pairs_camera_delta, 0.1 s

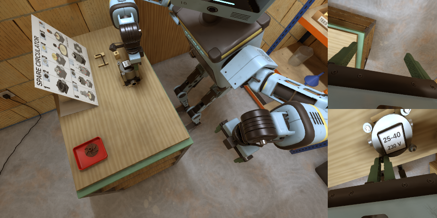R -141 -214 855, -3 41 91, -28 -88 39, 9. L 231 130 614, -3 42 91, 46 81 -36, 110. Base. Camera 838, 3 -41 -91

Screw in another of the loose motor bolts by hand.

R: rotation rx=-0.8 ry=+12.6 rz=+27.7 grip=-9 | L: position x=+0 y=+0 z=+0
